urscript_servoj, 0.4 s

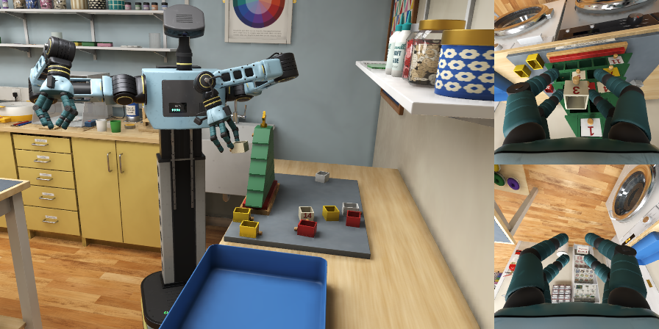R joints 129 93 -100 117 85 -99 -51, 424 -441 1180, 40 -12 -91, 30 95 0, 22, tips 18 -19 131, 19 20 131, -19 19 131, -19 -19 131. L joints 113 22 -101 114 92 -98 49, 415 85 1085, 27 32 -91, -77 64 0, 48, tips 19 32 131, 19 -32 131, -19 -26 133, -19 25 133. Torso joints 744. Base. Camera 1660 -269 1417, -91 30 -30, 31 95 2
servoj([2.2597, 1.6244, -1.7387, 2.0492, 1.4899, -1.7215, -0.8826]) # right
rq_move(204) # right
set_thumb([0.018, -0.019, 0.131]) # right
set_index([0.019, 0.020, 0.131]) # right
set_middle([-0.019, 0.019, 0.131]) # right
set_ring([-0.019, -0.019, 0.131]) # right
servoj([1.9769, 0.3903, -1.7708, 1.9948, 1.6087, -1.7133, 0.8474]) # left
rq_move(146) # left
set_thumb([0.019, 0.032, 0.131]) # left
set_index([0.019, -0.032, 0.131]) # left
set_middle([-0.019, -0.026, 0.133]) # left
set_ring([-0.019, 0.025, 0.133]) # left
set_torso([0.744])
set_base([0.000, 0.000, 0.0000])

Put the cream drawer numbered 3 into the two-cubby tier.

set_ring([-0.019, -0.020, 0.131]) # right
servoj([1.9799, 0.4126, -1.7823, 1.9962, 1.5968, -1.7190, 0.8318]) # left
rq_move(144) # left
set_thumb([0.019, 0.032, 0.132]) # left
set_middle([-0.019, -0.013, 0.130]) # left
set_ring([-0.019, 0.012, 0.130]) # left
set_base([0.000, 0.000, -0.0005])
